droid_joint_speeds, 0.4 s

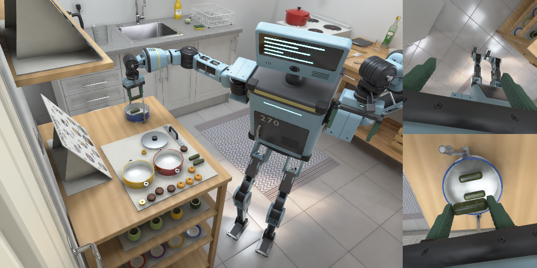R joints 90 103 -72 67 -85 92 -106, 237 -781 128, -5 2 -100, 94 -33 -5, 56. L joints 18 140 40 105 147 -97 41, 341 266 435, 0 0 -100, 0 -100 0, 110. Torso joints 440. Base. Camera 1240 226 970, -69 -39 -62, -53 84 6

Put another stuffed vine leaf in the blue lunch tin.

[-0.13, -0.05, -0.34, -0.03, 0.20, -0.42, -0.03, 0.50, 0.00, 0.00, 0.00, 0.00, 0.00, 0.00, 0.00, 0.00, 0.000, 0.000, 0.000, 0.000]
